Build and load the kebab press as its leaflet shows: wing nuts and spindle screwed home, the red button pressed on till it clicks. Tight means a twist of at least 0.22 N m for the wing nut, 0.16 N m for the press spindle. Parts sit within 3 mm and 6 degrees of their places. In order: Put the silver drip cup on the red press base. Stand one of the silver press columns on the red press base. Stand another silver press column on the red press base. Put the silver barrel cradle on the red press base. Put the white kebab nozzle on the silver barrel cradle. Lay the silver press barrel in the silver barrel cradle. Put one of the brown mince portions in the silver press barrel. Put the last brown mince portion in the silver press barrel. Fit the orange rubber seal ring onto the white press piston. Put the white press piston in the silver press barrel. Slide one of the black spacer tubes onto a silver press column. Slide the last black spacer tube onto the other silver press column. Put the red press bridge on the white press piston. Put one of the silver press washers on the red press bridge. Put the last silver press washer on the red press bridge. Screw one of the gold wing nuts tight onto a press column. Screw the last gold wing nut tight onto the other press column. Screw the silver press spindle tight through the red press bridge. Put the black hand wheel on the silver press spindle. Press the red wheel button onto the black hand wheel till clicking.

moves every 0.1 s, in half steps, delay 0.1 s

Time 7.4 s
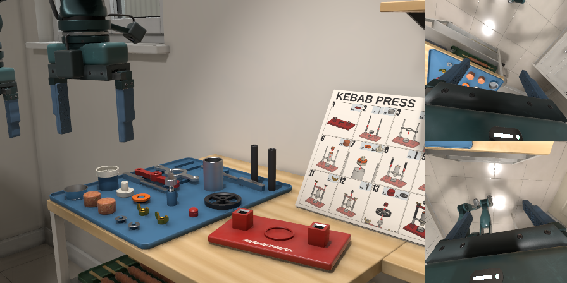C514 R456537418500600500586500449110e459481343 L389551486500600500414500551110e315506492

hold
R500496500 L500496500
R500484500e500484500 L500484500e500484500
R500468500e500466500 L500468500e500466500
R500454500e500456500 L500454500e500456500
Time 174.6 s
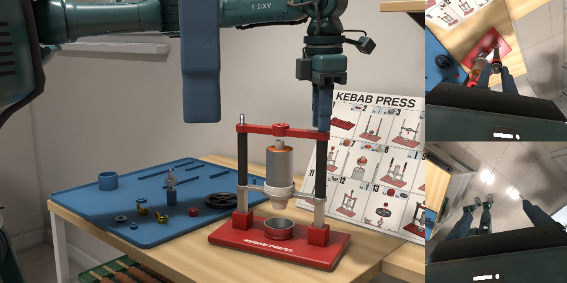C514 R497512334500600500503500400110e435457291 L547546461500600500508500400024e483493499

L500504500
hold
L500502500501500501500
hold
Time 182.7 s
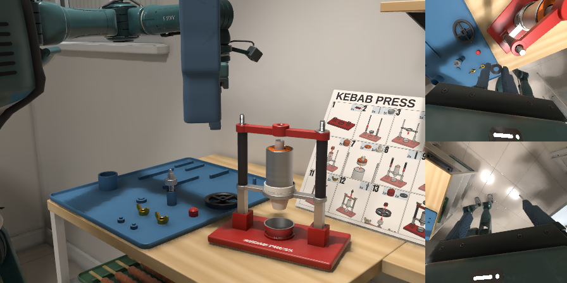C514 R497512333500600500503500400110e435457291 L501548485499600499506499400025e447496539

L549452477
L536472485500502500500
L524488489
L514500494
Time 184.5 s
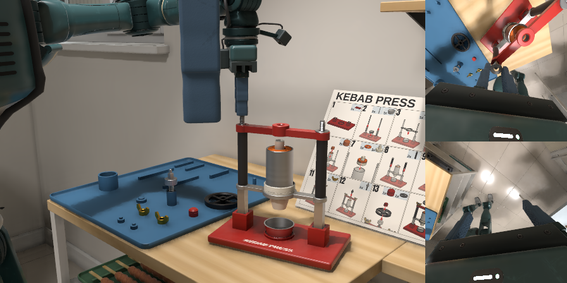C514 R497512334500600500503500400110e435457291 L512542480499600500504500400025e458493531

L500512500
L500512500
L500510500
L500510500
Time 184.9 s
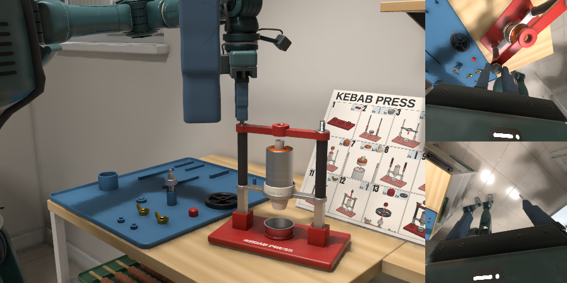C514 R497512334500600500503500400110e435457291 L512545480499600499504500400025e458494531

L500512500
L500510500
hold
hold
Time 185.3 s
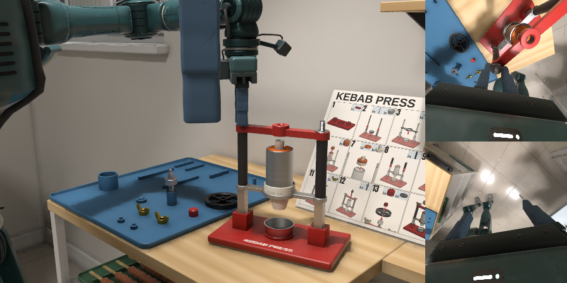C514 R497512334500600500503500400110e435457291 L512547480499600500504500400025e458495531

L500500500500500500514
L500500500500500500509
hold
hold
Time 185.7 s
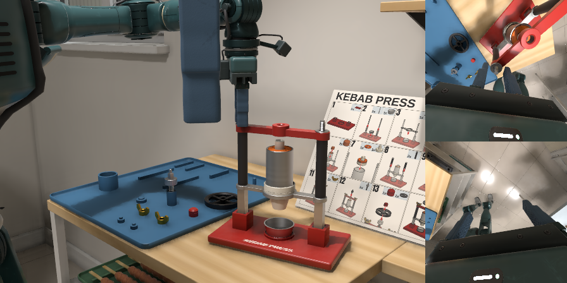C514 R497512334500600500503500400110e435457291 L512547480499600500504500400034e458495531

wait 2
L500488500
L500472500
L499462501
L496460502500502500500
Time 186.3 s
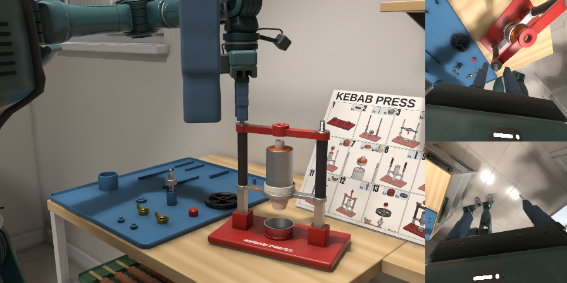C514 R497512334500600500503500400110e435457291 L512543480499600500504500400034e458494531

L489480506500506500500
L478508512500508500500
L465542519500514500500
L453566524500520500500
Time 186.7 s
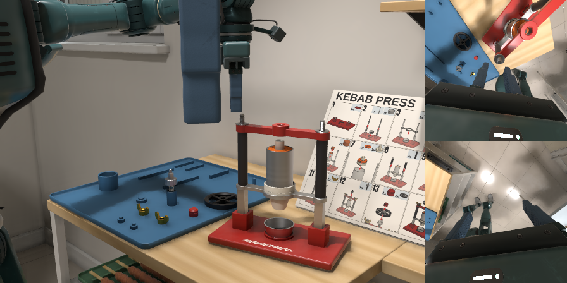C514 R497512333500600500503500400110e435457291 L509542482499600499499499400034e456493533

L443582529500522500500
L437588532500524500500e440518531
L432592532500526500500
L430590530500526500500
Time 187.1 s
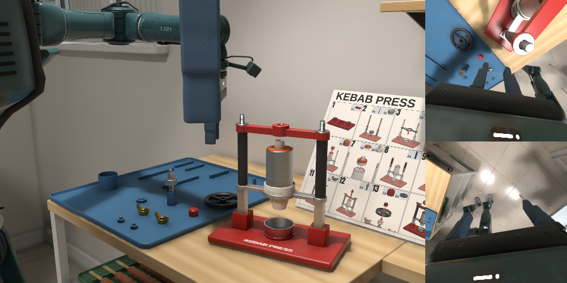C514 R497512334500600500503500400110e435457291 L494562489499600500479499402034e441499541

L427588528500524500500
L426586526500524500500
L427580522500522500500
L433574516499518501500
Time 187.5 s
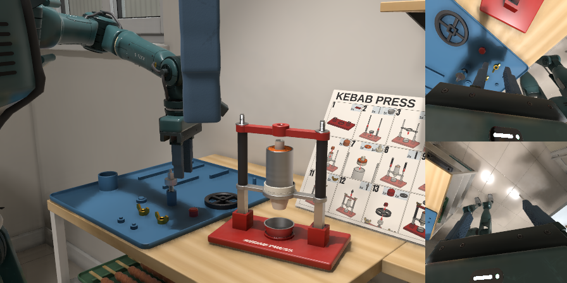C514 R497512334500600500503500400110e435457291 L479579494499600500463499407034e431502544

L449562507499510501500
L469552501500506500500
L482538499
L490526499
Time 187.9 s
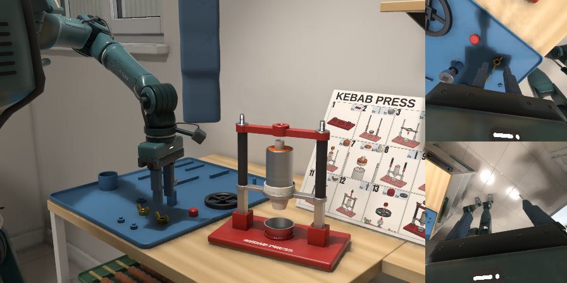C514 R497512334500600500503500400110e435457291 L469592496498600499456499410034e425503545

L494516497
L497512497
L499506499
L500504500
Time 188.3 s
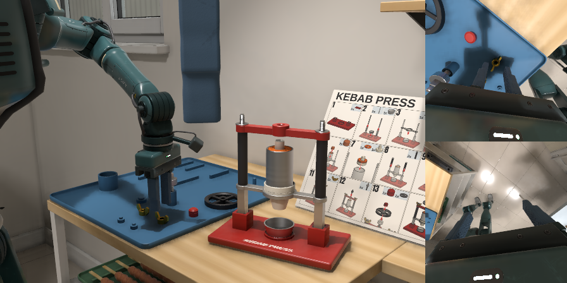C514 R497512334500600500503500400110e435457291 L468595495498600499456499410034e426505545

hold
L499502499
hold
L500500500
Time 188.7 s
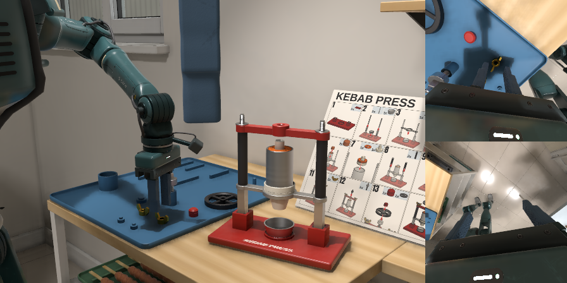C514 R497512334500600500503500400110e435457291 L468596495498600499456499410034e426505545

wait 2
L501510501
L501520501
L500530500
L500532500
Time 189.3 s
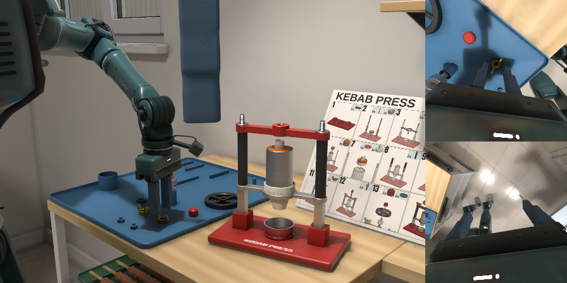C514 R497512333500600500503500400110e435457291 L468598496498600499456499410034e427506545

L500526500
L500516500
L500508500
hold
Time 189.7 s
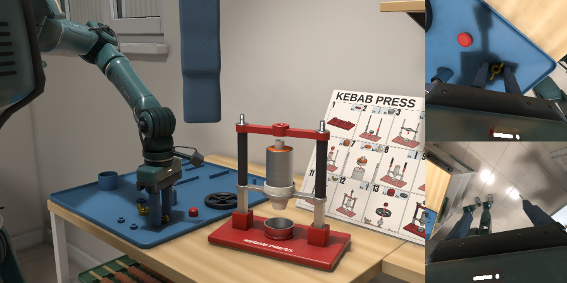C514 R497512334500600500503500400110e435457291 L468604496498600499456499410034e429508544

hold
L500500500500500500476
hold
hold
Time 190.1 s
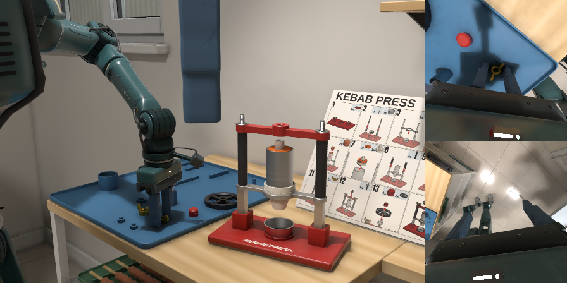C514 R497512334500600500503500400110e435457291 L468604496498600499456499410025e429508544

hold
hold
hold
L500484500
L501464501
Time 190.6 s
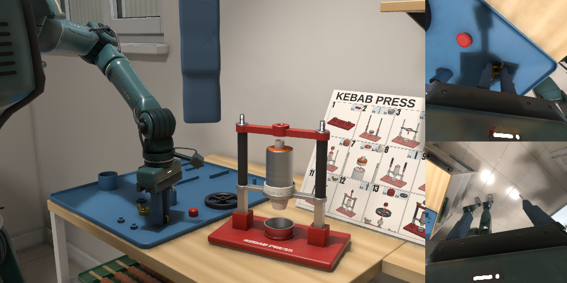C514 R497512334500600500503500400110e435457291 L468604496498600499456499410019e429508544

L506434503
L513408504
L520390505
L528382502500498500500
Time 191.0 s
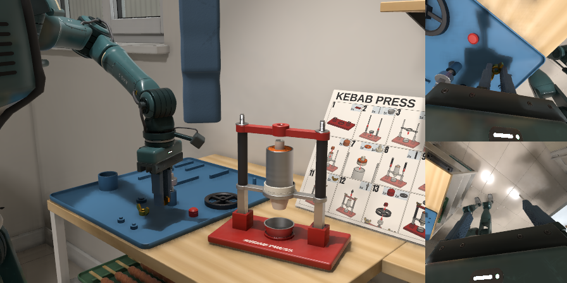C514 R497512334500600500503500400110e435457291 L470590496499600499456499410019e424504546

L538380497500496500500
L546382492501496501500e527480498
Re500496500 L558390486501496501500e552480491
L569396477500494500500e570482487
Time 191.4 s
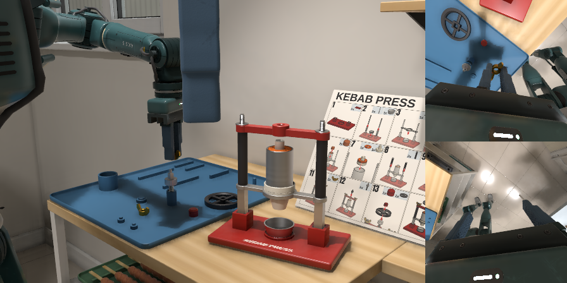C514 R497512334500600500503500400110e435456291 L479562495499600499458499409019e427498545

L577406471500492500500e581482475
L587414464500492500500e595478466
L594428456500490500500e598474458
L599440450500490500500
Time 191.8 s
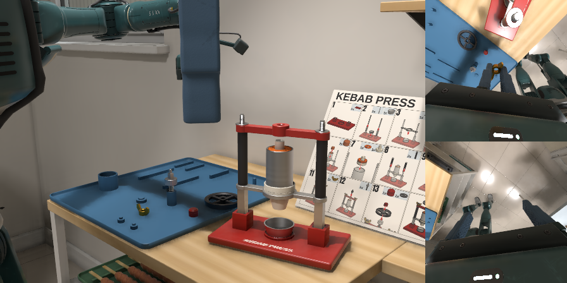C514 R497512334500600500503500400110e435456292 L495544490499600500463499407019e441494541

L603454446501488499500
L606464443500488497500
L609476440500488497500
L609484440501488499500
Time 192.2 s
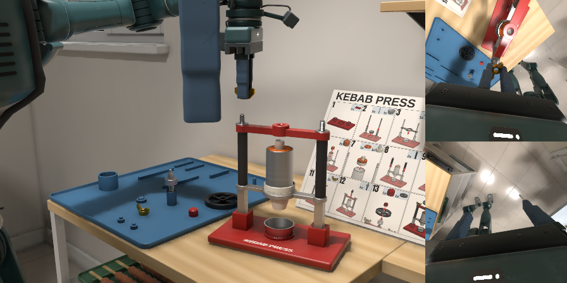C514 R497512334500600500503500400110e435456292 L517533478499600500471499404019e463489527

L604492442501488499500
L595500446500490497500
L575514458500492497500
L554526472500494497500
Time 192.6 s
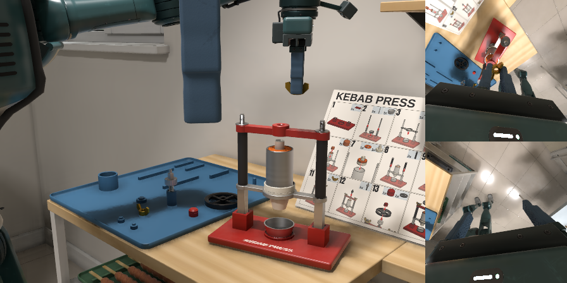C514 R497512333500600500503500400110e435456292 L540530465499600500479500402019e479487506

L534532485500496497500
L515532495
L506524500
L501516499500500500500
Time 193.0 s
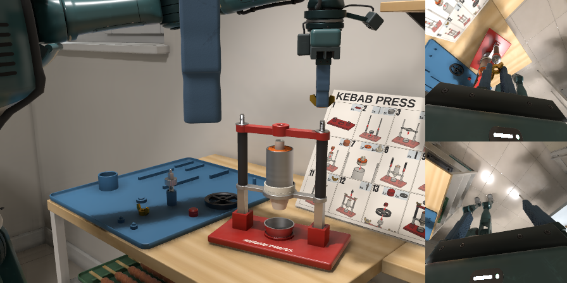C514 R497512334500600500503500400110e435457292 L548537461500600500483500402019e483490498

L500508500
L500506500
hold
hold
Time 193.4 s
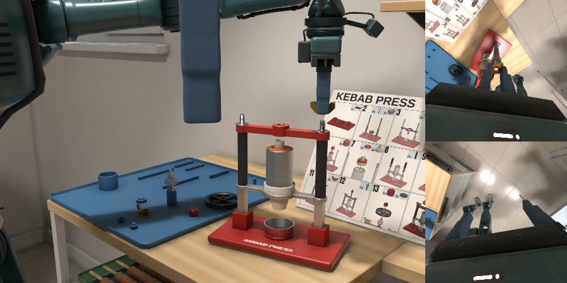C514 R497512333500600500503500400110e435457292 L548539461500600500483500402019e483491498

L500500500
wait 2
L500502500
L501508499499500499500
L501510499498500496500
L501510501
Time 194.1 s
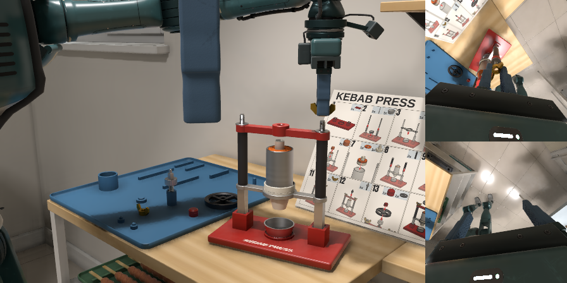C514 R497512333500600500503500400110e435457292 L548540461500600500483500402019e483491499

L501512501
L500512500
L500512500
L500510500
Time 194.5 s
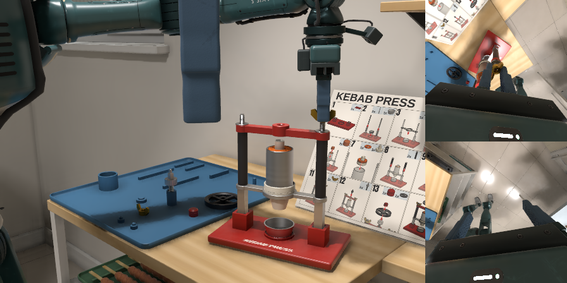C514 R497512334500600500503500400110e435457292 L548542461501600499482500402019e483492499

L500510500
L500510500
hold
L500502500
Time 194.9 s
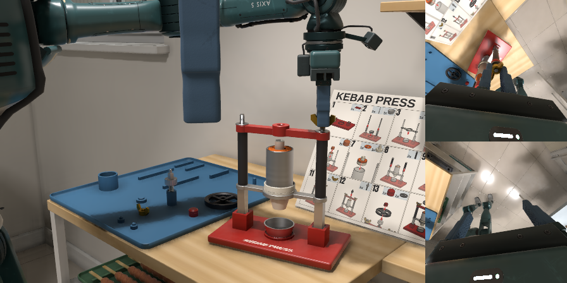C514 R497512334500600500503500400110e435457292 L548545461501600500483500402019e483493499

L500500500
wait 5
L500500500501546501500
L500500500501594501500
L500500500503610500500
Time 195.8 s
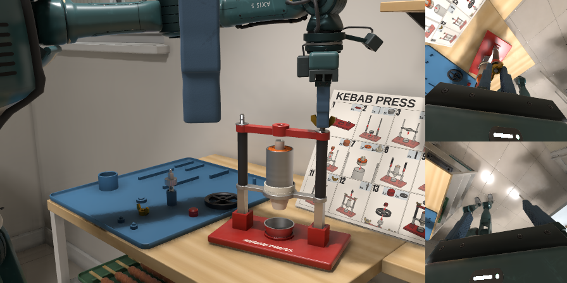C514 R497512334500600500503500400110e435457292 L548545461501600500469500405019e483493499

L501500501503612500500
L500500503501614501500
L500500503501612501500
L500500500501612501500
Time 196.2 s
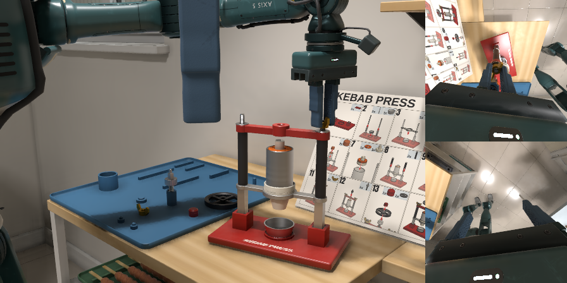C514 R497512333500600500503500400110e435457292 L548545461500600500405500470019e483494498

L500500500501604501517
L500500500501566501500
L500500500500524500500
L500500500
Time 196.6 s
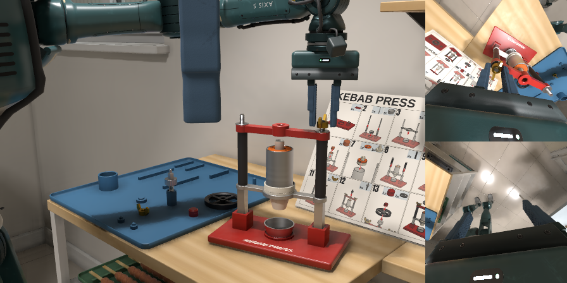C514 R497512334500600500503500400110e435457292 L548545461499600501404499529034e484494498

L500498500
L500490500
L500480497500500500510
L500484497
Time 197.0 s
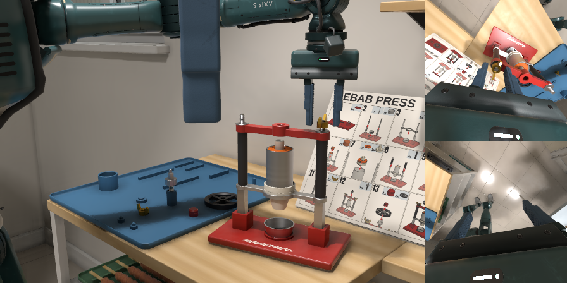C514 R497512334500600500503500400110e435457292 L548543461500600501405500530036e483493498

hold
hold
hold
hold
L482500481500494503500
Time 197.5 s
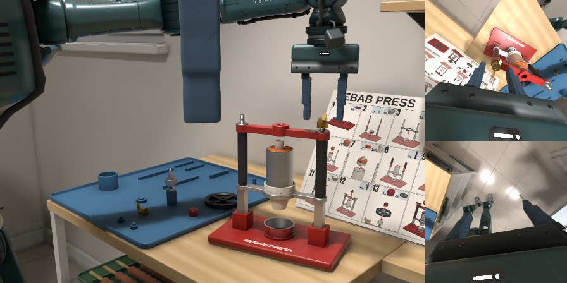C514 R497512334500600500503500400110e435457292 L548542461500600501405500530046e484492498

L464500466500488503500
L455500472500486500500
L454500490500484500500
L461500515500484500500
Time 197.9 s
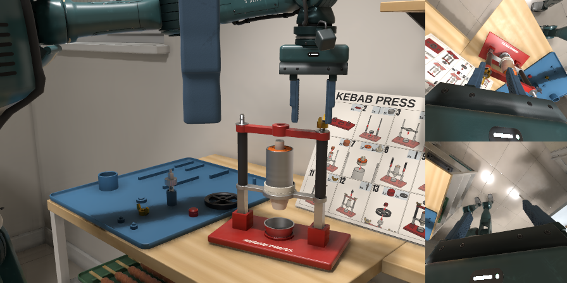C514 R497512333500600500503500400110e435457292 L539542456499600501402499520046e482493502

L470500535500486500500
L484500549500486500500
L503500552501486501500
L521502545501486501500
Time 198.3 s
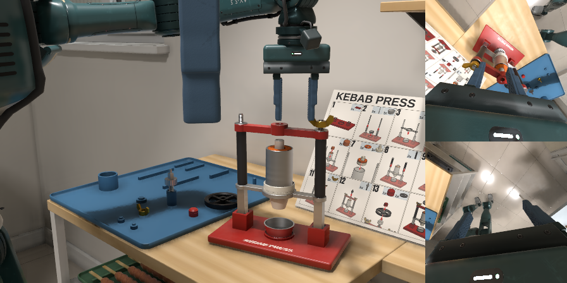C514 R497512333500600500503500400110e435457292 L536542463499600500401499511046e478493509

L535502533500486500500
L543502510500484500500
L542500485500486500500
L534500464500486500500
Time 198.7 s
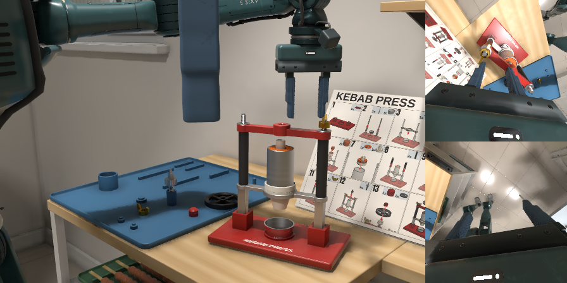C514 R496512334500600500503500400110e435457292 L544542467498600500400498499045e481493504

L524500448501486499500
L505500442501486499500
L487500444500486500500
L470500456499486499500
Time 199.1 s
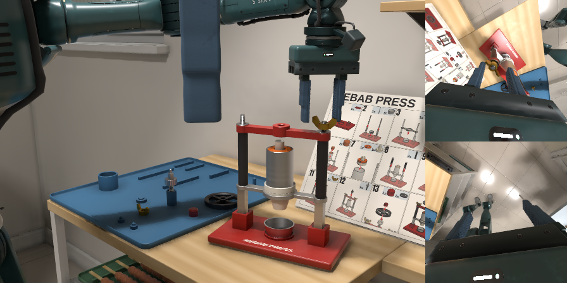C514 R497512334500600500503500400110e435457292 L546542457498600501401499489046e484493497

L460500479500486500500
L458500504500486500500
L461500524500486500500
L472500542500486500500
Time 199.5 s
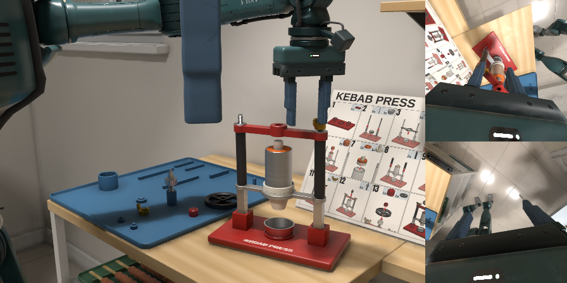C514 R497512333500600500503500400110e435457292 L538542454499600501402499479046e482493501

L487500551500486500500
L506502552501486501500
L522502543500486503500
L537500519500486503500
